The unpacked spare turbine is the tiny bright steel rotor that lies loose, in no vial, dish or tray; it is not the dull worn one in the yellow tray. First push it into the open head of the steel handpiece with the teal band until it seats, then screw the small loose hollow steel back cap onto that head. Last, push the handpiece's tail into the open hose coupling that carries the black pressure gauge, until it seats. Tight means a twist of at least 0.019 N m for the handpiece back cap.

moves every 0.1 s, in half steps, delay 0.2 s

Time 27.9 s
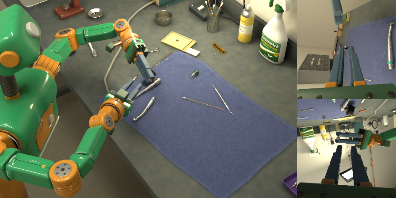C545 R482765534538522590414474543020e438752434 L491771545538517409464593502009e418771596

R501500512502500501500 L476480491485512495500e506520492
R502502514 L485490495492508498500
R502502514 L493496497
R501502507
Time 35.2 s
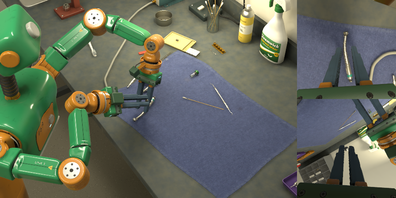C545 R490767514580543542484448584009e442759442 L484799538480593471417500556021e449735574

L499514497
L498506499
R496498498
L496500498
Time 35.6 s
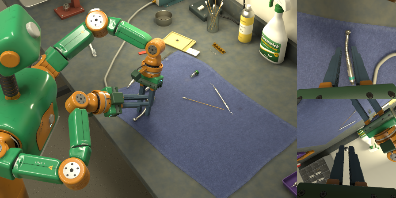C545 R490767515580543542484448584009e442759442 L485803537480593470416500555021e450736574

L496500498500500500478
hold
hold
hold
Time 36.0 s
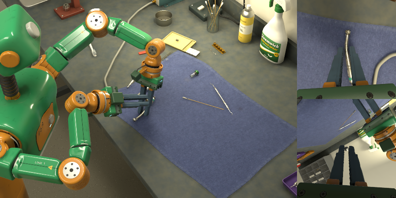C545 R490767515580543542484448584009e442759442 L485803537480593470416500555009e450736574

hold
hold
hold
hold
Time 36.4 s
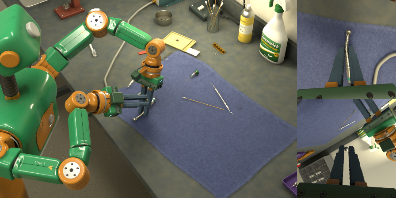C545 R490767515580543542484448584009e442759442 L485803537480593470416500555009e450736574

L496480498
L499462497500498500500
L499458497500492500500
L500466496498486499500
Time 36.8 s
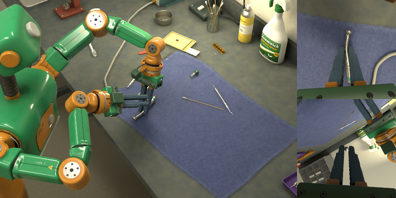C545 R490767515580543542484448584009e442759442 L485798537481593469416500554009e449735574

L503476493496476500500
L506482492493468501500
L508484493493464501500
L508484493492462503500
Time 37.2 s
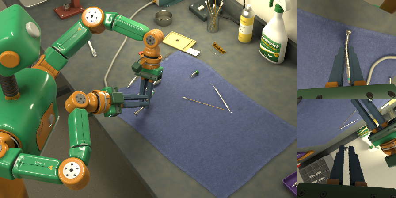C545 R490767515580543542484448584009e442759442 L486793536486592464408502540009e447733576

L508484493492462503500
L509484491489464504500
L507484490489466504500
L508482493489464504500
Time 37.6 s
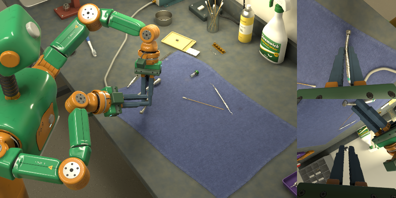C545 R490767515580543542484448584009e442759442 L489790535495589455401501513009e444733579

L508482493489464506500
L508482493486466507500
L506484492486466507500
L508484493486466507500
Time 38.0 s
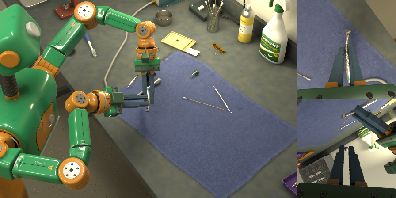C545 R490767515580543542484448584009e442759442 L491786533505584446401495484009e440733582

L509482491485466509500
R498500499 L508482493484466510500
R507506503 L506482492484468510500
R516510508 L508482493482470510500
